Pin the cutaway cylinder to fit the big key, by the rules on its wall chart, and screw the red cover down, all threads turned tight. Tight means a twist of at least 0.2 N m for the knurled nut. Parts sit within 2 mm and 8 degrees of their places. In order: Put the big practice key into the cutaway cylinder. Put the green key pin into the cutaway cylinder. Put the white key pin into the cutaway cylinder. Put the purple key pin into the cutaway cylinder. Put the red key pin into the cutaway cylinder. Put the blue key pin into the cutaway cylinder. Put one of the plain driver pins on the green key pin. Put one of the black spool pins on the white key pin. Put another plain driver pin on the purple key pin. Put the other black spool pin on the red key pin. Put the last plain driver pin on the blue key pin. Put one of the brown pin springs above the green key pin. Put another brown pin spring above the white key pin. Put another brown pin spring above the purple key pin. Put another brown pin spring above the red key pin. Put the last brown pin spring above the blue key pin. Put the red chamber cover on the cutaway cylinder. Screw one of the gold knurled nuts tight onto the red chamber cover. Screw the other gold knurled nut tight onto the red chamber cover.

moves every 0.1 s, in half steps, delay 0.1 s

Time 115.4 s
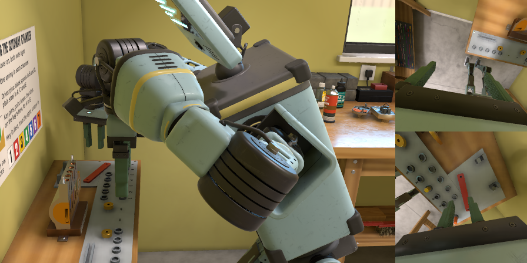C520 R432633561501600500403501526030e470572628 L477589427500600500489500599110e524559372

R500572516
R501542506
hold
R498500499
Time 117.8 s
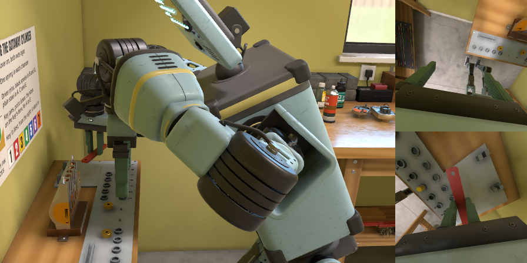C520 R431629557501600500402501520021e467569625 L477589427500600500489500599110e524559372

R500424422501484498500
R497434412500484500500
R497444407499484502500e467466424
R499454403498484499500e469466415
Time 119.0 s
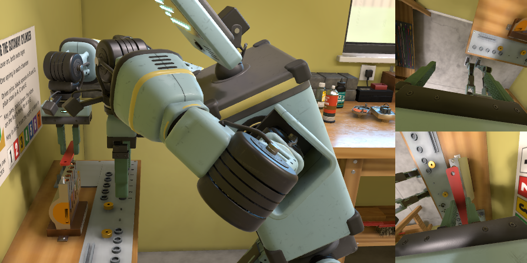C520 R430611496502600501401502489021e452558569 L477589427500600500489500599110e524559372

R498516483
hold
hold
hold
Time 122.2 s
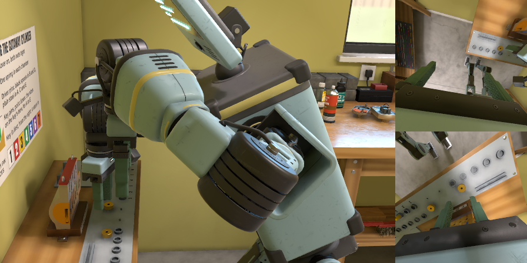C520 R456636477501600500495500400040e451573553 L477589427500600500489500599110e524559372

R507562495500464500500
R501536498500484500500
hold
hold
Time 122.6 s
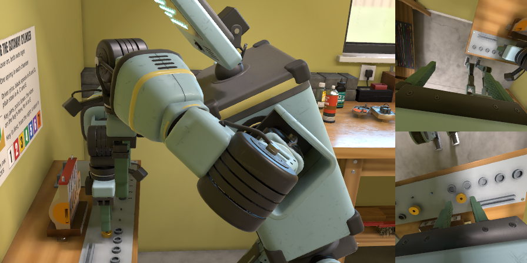C520 R457645476501600500512500401040e451578552 L477589427500600500489500599110e524559372

R500500500
R500504500
R500518500
R498532499499502502500
R498534499
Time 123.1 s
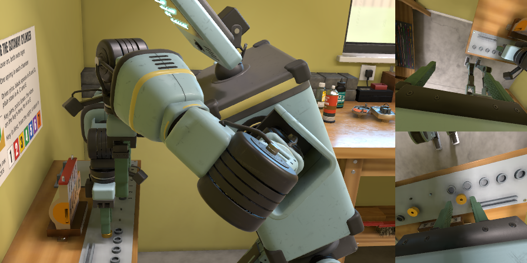C520 R457648476501600500511500401040e451580552 L477589427500600500489500599110e524559372

R500528500
R502516501
hold
hold
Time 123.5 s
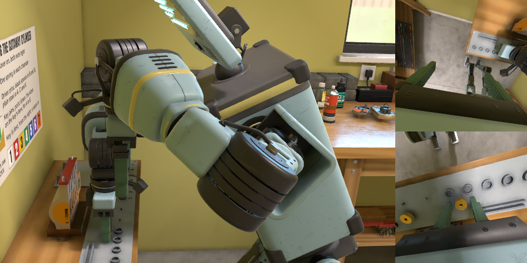C520 R458652476500600500511500401040e451583552 L477589427500600500489500599110e524559372

hold
R498500499500500500460
hold
R500500500
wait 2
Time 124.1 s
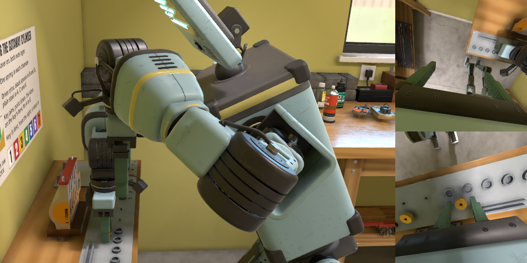C520 R457652476500600500511500401037e451583552 L477589427500600500489500599110e524559372

hold
hold
hold
R500486500
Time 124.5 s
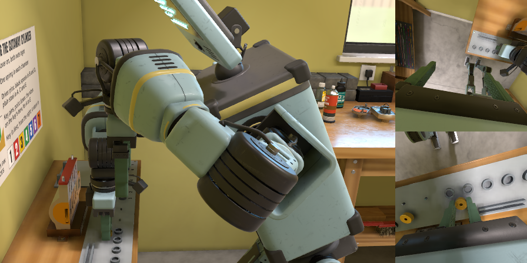C520 R457652476500600500511500401024e451583552 L477589427500600500489500599110e524559372

R500464500500498500500
R497436500500490500500
R489414501500478500500
R479398501500464500500
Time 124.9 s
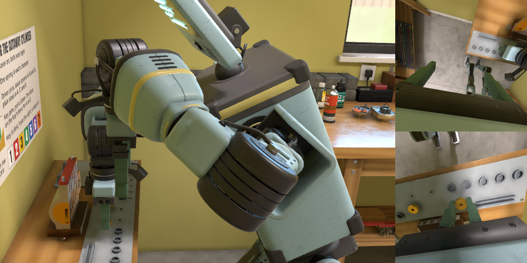C520 R456639476500600499519499402024e451576553 L477589427500600500489500599110e524559372

R470396501501454498500
R459400502501448498500
R448408503500448500500
R435420503500450500500
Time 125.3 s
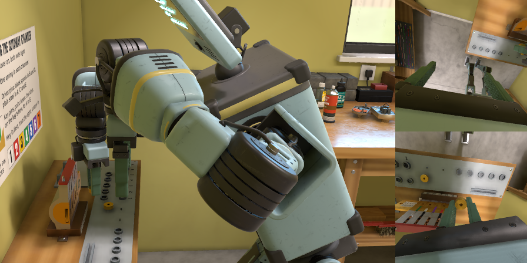C520 R447618477501600499554499416024e452567554 L477589427500600500489500599110e524559372

R425434506500454500500
R431464505499466502500
R451502503500480503500
R473522501502490501500
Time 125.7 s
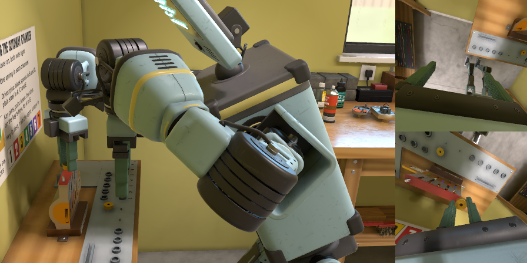C520 R433610478501600499573499432024e453565552 L477589427500600500489501599110e524559372

R490514500
R497504500
hold
hold
R500506500499500502500
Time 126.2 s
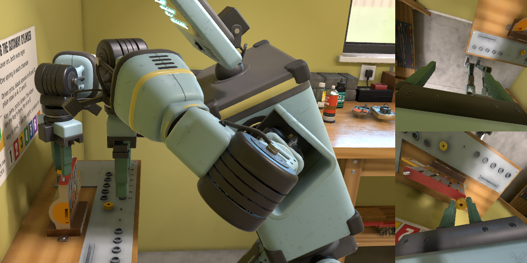C520 R432612478501600500574499433024e453566551 L477589427500600500489500599110e524559372

R500512500
R500516500
R500514500
R500510500
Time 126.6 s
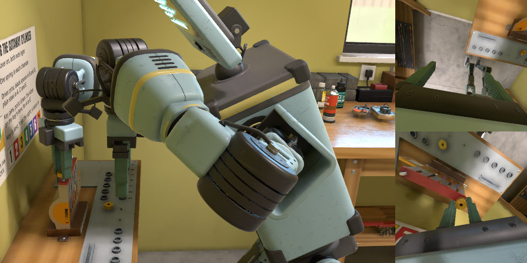C520 R432615478500600499574499433024e453568552 L477589427500600500489500599110e524559372

R500506500
R500504500
hold
hold
R500502500500548500500e502492501
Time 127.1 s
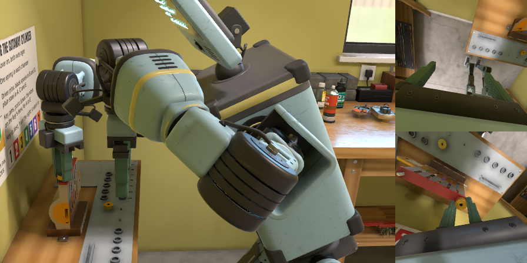C520 R432615478500600499574499433024e453568552 L477589427500600500489500599110e524559372

R500502500500596500500
R500502500500614500500
R500502500500616500500
R500502500500616500500
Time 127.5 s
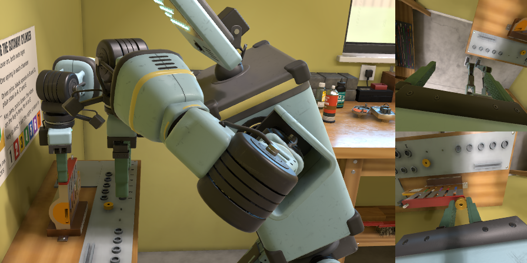C520 R432616478500600500506500400024e453566552 L477589427500600500489500599110e524560372

R500502500497616500500
R500502500497616500500e503484503
R500502500498616499500
R500502500498616499500
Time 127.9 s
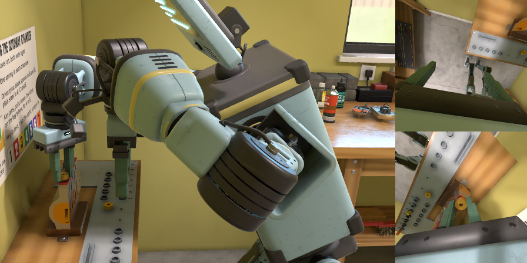C520 R432616478500600500427500432024e454563552 L477589427500600500489500599110e524559372

R500502500498616499500
R500502500500616500500
R500502500500616500500
R500502500498616499500
